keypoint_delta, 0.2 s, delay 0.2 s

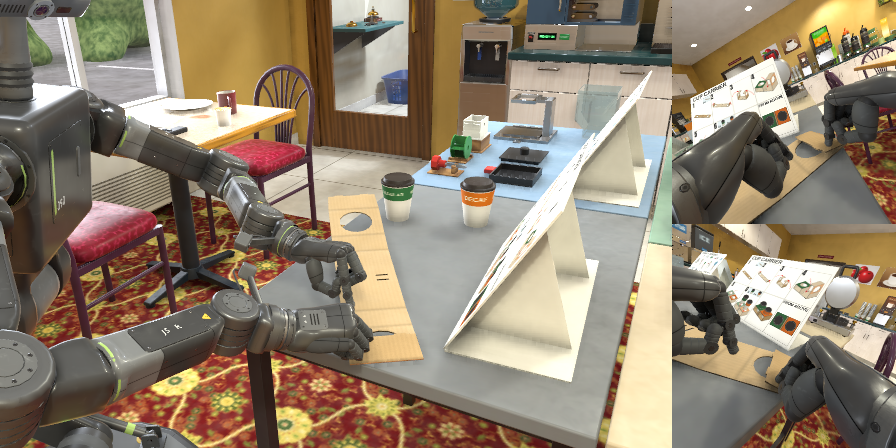R 11 546 779, 42 81 41, 89 -45 -3, 0, tips 21 44 81, 18 47 124, 6 43 75, -10 40 66, -22 39 60. L 6 518 868, 43 78 -46, -79 57 23, 0, tips 21 -44 80, 18 -45 123, 6 -43 75, -10 -40 66, -23 -39 60. Base. Camera 566, -1 40 92, 100 4 0

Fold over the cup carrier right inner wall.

R501477482500501499500501499t500500500i499503501m500500500r500500500l500500500 L500500500t501499500i499497501m500500500r500500500l500501501 B500500500
